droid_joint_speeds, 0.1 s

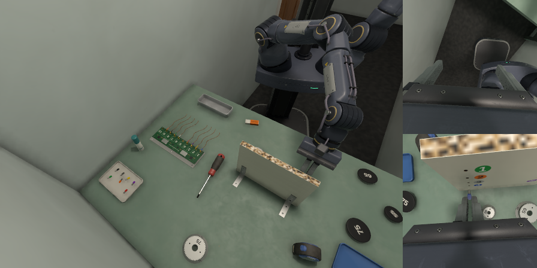R joints -43 79 -62 49 26 53 34, 710 -31 115, 45 -19 -87, -39 -92 1, 7. L joints 17 -10 15 87 -18 101 -6, 311 334 391, 0 0 -100, 0 -100 0, 110. Torso joints 486. Base. Camera 1045 -246 770, -54 -20 -82, -24 97 -8

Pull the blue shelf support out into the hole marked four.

[0.07, 0.19, 0.02, 0.00, 0.08, -0.18, 0.02, 1.00, 0.00, 0.00, 0.01, -0.02, 0.00, 0.02, 0.00, 0.00, -0.006, 0.000, 0.000, 0.00]
